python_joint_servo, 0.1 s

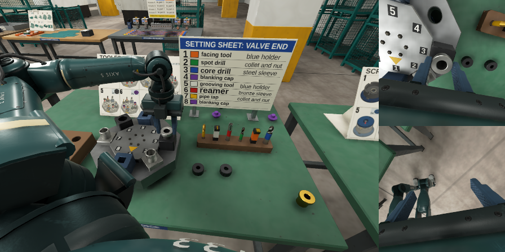R joints 121 82 -106 119 101 -101 37, 352 -370 225, 0 0 -100, 0 -100 0, 110. L joints 111 84 -108 121 -87 91 71, 352 369 153, 0 -1 -100, 56 -83 1, 41. Torso joints 388. Base. Head 40 40. Camera 94 55 506, 58 49 -64, 64 -77 0
right.servo_j([2.114, 1.429, -1.846, 2.074, 1.765, -1.765, 0.654])
right.gripper.move(0.110)
left.servo_j([1.933, 1.465, -1.891, 2.119, -1.513, 1.580, 1.244])
left.gripper.move(0.041)
torso.move(0.388)
base.move(0.000, 0.000, 0.000)
head.move(0.699, 0.701)

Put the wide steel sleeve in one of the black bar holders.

right.servo_j([2.114, 1.430, -1.846, 2.075, 1.765, -1.765, 0.653])
left.servo_j([1.903, 1.468, -1.905, 2.122, -1.538, 1.545, 1.245])
left.gripper.move(0.032)
head.move(0.697, 0.701)
